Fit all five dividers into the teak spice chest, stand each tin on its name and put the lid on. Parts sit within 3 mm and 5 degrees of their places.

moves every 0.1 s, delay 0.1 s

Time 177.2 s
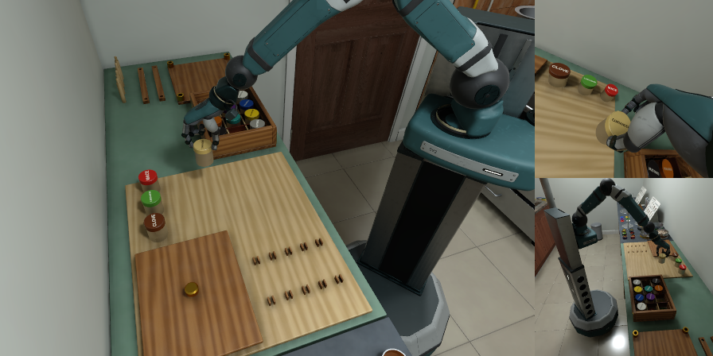C544 R455650443499600495402500517030t515515624i515577625m506545567e553543438

R496500556500509500500
R496500555500509500500
R497500555500509500500
R497500556501508500500
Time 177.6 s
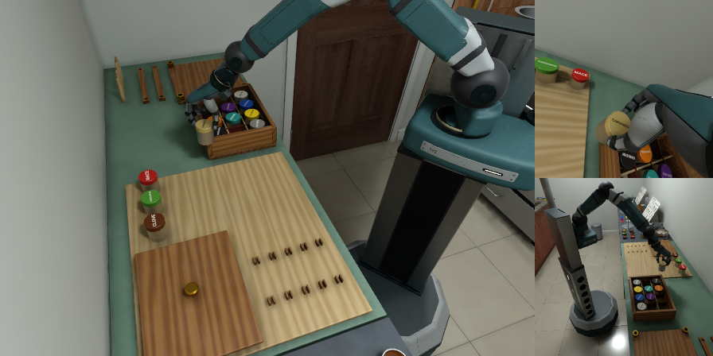C544 R453650467499600495405501531030t515515624i515577625m506545567e552547448

R497499555501508501500
R496499555500508501500
R497500555500508500500
R497500555500508500500
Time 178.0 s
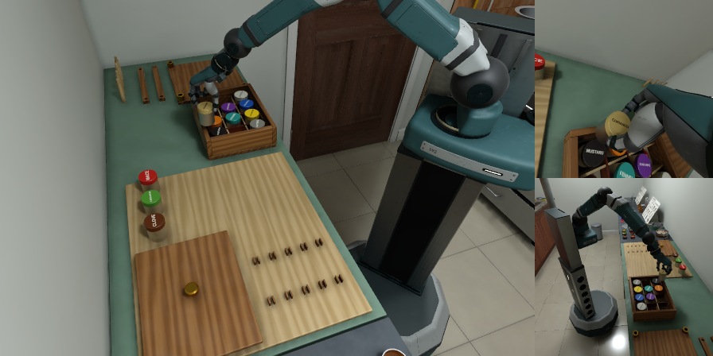C544 R451650490498600495410501543030t515515624i515577625m506545567e550554457

R497500553501507501500
R497501548501506501500
R498506533500504500500
R500511517500502500500
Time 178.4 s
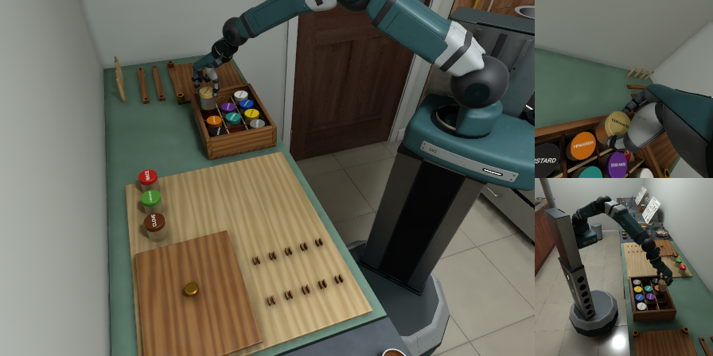C544 R449651512498600495414501552030t515515624i515577625m506545567e549564466

R501508507
hold
hold
hold
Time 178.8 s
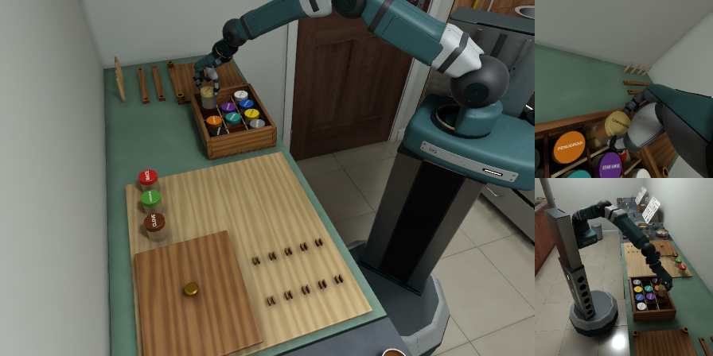C544 R449654515498600496415501553030t515515624i515577625m506545567e548565467

R500507499
R500515499
R499523500
R500529500
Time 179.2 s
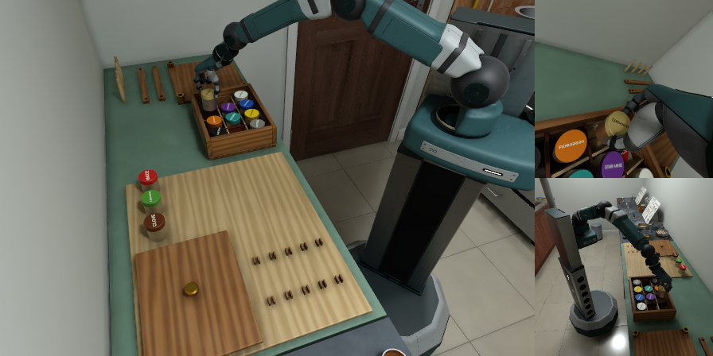C544 R449658514498600496415500553030t515515624i515577625m506545567e547569467

R500530500t501506500i500495500
R500526500
R500520500
R500513500t501504499i500496499
